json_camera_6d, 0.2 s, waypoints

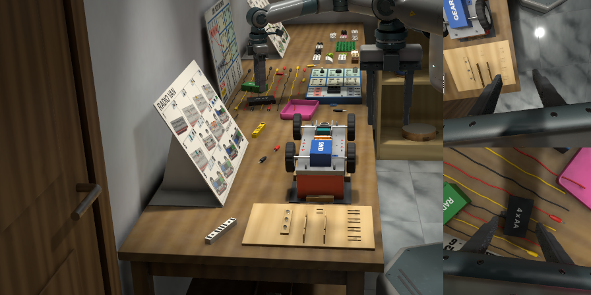R 148 -238 2510, 6 93 36, 14 35 -93, 80. L 374 -65 1477, 6 93 36, 98 1 -19, 65. Base. Camera 760, -6 -93 -36
{"right": {"position": [0.148, -0.238, 2.510], "rotation": [0.989, -0.102, 0.107, 0.136, 0.348, -0.928], "gripper": 0.080}, "left": {"position": [0.374, -0.065, 1.477], "rotation": [0.180, -0.366, 0.913, 0.982, 0.012, -0.189], "gripper": 0.065}, "base": [0.000, 0.000, 0.000]}

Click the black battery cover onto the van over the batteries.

{"right": {"position": [0.149, -0.227, 2.514], "rotation": [0.991, -0.100, 0.089, 0.119, 0.350, -0.929], "gripper": 0.080}, "left": {"position": [0.374, -0.065, 1.477], "rotation": [0.180, -0.365, 0.913, 0.982, 0.012, -0.189], "gripper": 0.065}, "base": [0.000, 0.000, 0.000]}
